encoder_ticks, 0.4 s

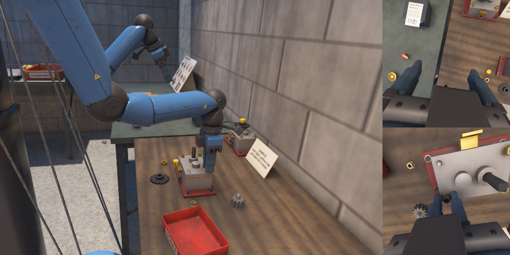R joints -21 15 75 0 -90 -159, 499 -52 89, 0 0 -100, 0 100 0, 21. L joints 23 -5 139 1 -107 -22, 412 350 318, 43 16 -89, 4 -99 -16, 94. Torso joints 823. Base. Camera 257 -781 517, 22 91 -36, 97 -22 4
1806,2223,2902,2049,1019,240,21,2306,1987,3635,2060,830,1798,94,823,0,0,2048

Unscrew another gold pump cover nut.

1806,2223,2901,2049,1021,799,21,2306,1987,3635,2060,830,1797,94,823,0,0,2048
